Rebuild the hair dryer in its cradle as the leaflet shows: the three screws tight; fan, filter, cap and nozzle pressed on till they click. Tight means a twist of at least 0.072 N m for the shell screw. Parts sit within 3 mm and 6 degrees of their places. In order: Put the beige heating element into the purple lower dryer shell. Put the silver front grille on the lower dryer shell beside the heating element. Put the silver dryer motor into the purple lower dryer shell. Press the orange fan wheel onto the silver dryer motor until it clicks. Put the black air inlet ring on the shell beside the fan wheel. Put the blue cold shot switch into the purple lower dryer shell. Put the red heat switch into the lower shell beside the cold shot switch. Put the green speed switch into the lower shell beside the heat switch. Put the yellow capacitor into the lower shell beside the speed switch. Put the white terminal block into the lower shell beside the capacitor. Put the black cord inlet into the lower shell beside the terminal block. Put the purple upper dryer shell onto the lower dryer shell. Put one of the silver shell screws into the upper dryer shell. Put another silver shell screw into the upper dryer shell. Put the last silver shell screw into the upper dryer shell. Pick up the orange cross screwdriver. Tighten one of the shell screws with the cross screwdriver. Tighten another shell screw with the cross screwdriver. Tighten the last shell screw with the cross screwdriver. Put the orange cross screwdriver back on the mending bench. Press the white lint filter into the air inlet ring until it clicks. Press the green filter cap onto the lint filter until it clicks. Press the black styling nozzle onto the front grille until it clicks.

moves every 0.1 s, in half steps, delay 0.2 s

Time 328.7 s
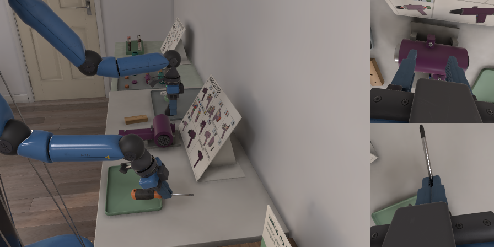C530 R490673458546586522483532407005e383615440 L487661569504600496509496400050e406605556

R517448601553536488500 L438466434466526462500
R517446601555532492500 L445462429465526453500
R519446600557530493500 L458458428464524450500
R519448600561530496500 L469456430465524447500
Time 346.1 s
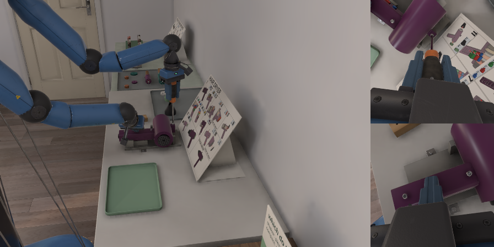C530 R450676558504570572600500495000e390606469 L489647572500600501576499565030e411601557

L503502501500612500500
L503502501500614500500
L503502501500616500500
L503502501502618499500
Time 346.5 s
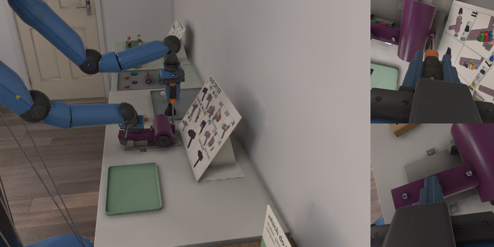C530 R450676558504570572600500495000e390605469 L489647572500600501600500503030e411601557

L503502501502618499500
L503502501500616500500
L503502501499616498500
L502502499499616498500
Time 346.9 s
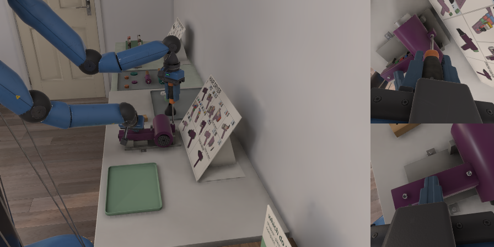C530 R450676558504570572600500495000e390605469 L489647572501600501565500424030e411601557

L502502499499618498500
L502502499500618500500
L502502499500616500500
L502502499499616498500
